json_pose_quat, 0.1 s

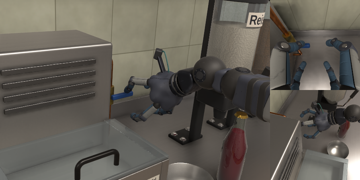R 508 -86 182, 83 1 -56, -39 -70 -60, 84, tips 0 -49 146, 51 0 147, 0 51 147, -51 0 147. Camera -94 446 512, 72 -60 -35, -62 -78 7
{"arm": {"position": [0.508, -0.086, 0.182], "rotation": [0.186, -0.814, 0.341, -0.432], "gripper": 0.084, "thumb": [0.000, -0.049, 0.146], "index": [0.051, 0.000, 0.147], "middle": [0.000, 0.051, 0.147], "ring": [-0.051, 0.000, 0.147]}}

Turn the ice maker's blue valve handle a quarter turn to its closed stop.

{"arm": {"position": [0.500, -0.085, 0.190], "rotation": [0.179, -0.820, 0.339, -0.425], "gripper": 0.094, "thumb": [0.000, -0.053, 0.147], "index": [0.061, 0.000, 0.147], "middle": [0.000, 0.061, 0.147], "ring": [-0.061, 0.000, 0.147]}}
